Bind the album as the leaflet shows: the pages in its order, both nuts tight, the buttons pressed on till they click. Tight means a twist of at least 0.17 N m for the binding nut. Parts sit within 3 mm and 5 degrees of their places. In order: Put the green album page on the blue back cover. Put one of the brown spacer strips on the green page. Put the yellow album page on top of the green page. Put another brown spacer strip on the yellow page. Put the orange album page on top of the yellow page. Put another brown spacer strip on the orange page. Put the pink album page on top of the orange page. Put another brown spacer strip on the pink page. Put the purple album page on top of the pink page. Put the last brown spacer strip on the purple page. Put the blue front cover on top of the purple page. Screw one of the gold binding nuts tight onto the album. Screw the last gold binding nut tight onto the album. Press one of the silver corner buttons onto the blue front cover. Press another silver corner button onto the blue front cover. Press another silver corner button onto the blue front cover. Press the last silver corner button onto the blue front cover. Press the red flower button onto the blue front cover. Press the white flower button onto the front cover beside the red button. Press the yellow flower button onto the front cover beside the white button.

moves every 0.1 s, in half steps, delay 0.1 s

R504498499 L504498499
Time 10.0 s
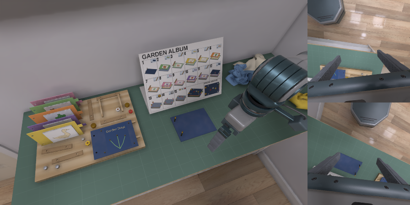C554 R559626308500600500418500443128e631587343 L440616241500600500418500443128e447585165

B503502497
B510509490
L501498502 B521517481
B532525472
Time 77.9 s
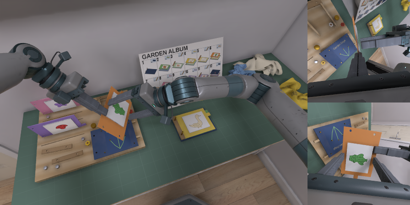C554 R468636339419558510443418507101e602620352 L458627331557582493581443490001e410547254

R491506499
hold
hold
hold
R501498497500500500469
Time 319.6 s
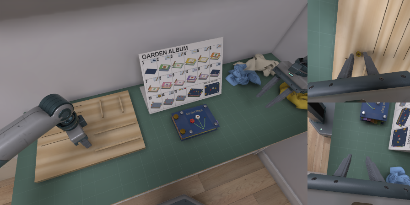C554 R624650360476597492469500595050e695597301 L429672322500600500436500577034e387596248

L499524498e503506507
L499518498
hold
hold
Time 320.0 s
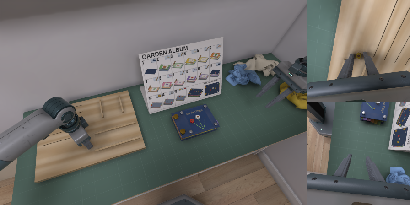C554 R624650360476597492469500595050e695597301 L429676322500600500431500573034e387597248

L499500496500500500466
hold
hold
hold
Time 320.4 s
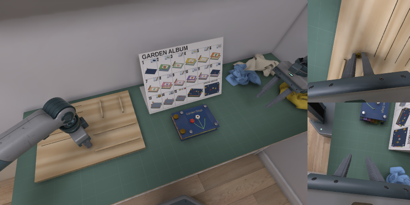C554 R624650360476597492469500595050e695597301 L429676322500600500431500573019e387597248

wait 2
L513478501
L533462506500502500500
L575458515500508500500
L613470524500512500500
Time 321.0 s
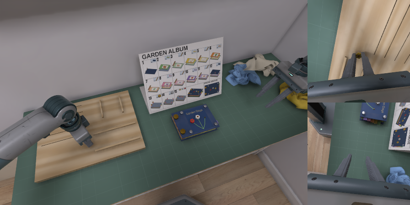C554 R624650360476597492469500595050e695597301 L432673322500600500432500573019e387596249

L643484529500514500500e548494604
L653488533500514500500e560494612
L657490532500516500500e570492616
L656490530501516497500e578498615
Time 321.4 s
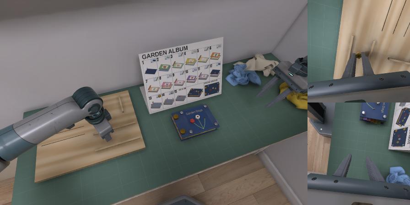C554 R624650360476597492469500595050e695597301 L454670328500600500437500578019e394594264

L656490530501516497500e586498612
L655490533501516497500e593498609
L655490533500516500500e604498609
L655490533500516500500e613500605
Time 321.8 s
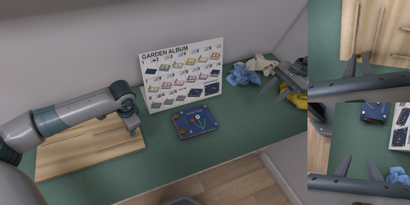C554 R624650360476597492469500595050e695597301 L479669333500600500445500583019e408594283

L655488533502514499500e616498596
L655490531502514499500e622498589
L655490531502514499500e628502582
L656488530501516497500e636500577
